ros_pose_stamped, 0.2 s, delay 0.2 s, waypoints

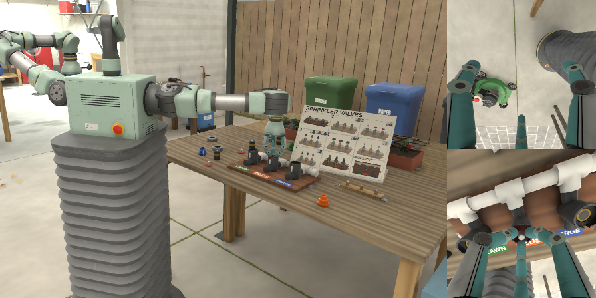R 368 -562 98, 0 0 -100, -97 -22 0, 17, tips 0 -16 146, 14 8 146, -15 8 146. L 333 385 313, 0 0 -100, 0 -100 0, 142, tips 0 82 147, 71 -41 147, -71 -41 147. Base. Camera -1198 -711 644, 92 22 -32, 24 -97 2
right_pose: {position: {x: 0.3680, y: -0.5619, z: 0.0979}, orientation: {x: 0.782, y: -0.623, z: -0.001, w: 0.000}}
right_gripper: {position: 0.0170}
right_thumb: {thumb_x: 0.0000, thumb_y: -0.0164, thumb_z: 0.1460}
right_index: {index_x: 0.0143, index_y: 0.0078, index_z: 0.1462}
right_middle: {middle_x: -0.0146, middle_y: 0.0081, middle_z: 0.1458}
left_pose: {position: {x: 0.3332, y: 0.3847, z: 0.3134}, orientation: {x: 1.000, y: 0.000, z: -0.001, w: 0.000}}
left_gripper: {position: 0.1421}
left_thumb: {thumb_x: 0.0000, thumb_y: 0.0820, thumb_z: 0.1466}
left_index: {index_x: 0.0711, index_y: -0.0411, index_z: 0.1465}
left_middle: {middle_x: -0.0711, middle_y: -0.0410, middle_z: 0.1465}
base: {forward: 0.0000, left: 0.0000, turn_left: 0.000}

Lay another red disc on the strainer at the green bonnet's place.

right_pose: {position: {x: 0.4112, y: -0.5293, z: 0.1338}, orientation: {x: 0.780, y: -0.626, z: -0.001, w: -0.001}}
right_gripper: {position: 0.0296}
right_thumb: {thumb_x: 0.0000, thumb_y: -0.0233, thumb_z: 0.1461}
right_index: {index_x: 0.0193, index_y: 0.0109, index_z: 0.1463}
right_middle: {middle_x: -0.0204, middle_y: 0.0113, middle_z: 0.1467}
left_pose: {position: {x: 0.3331, y: 0.3846, z: 0.3135}, orientation: {x: 1.000, y: 0.000, z: 0.000, w: 0.001}}
base: {forward: 0.0001, left: 0.0000, turn_left: 0.000}
